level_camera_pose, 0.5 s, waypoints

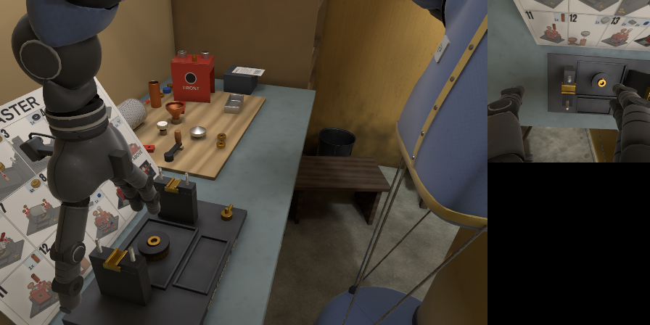R -174 356 337, 1 100 0, 27 0 96, 152, tips 0 -91 177, 15 89 178, -15 89 178. Camera 1293, 1 55 84, 100 -3 0
R456589334501600500527500596152t500500500i500500500m500500500

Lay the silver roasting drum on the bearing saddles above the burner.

R452568348501600500541499591116t500518500i500477500m500475500
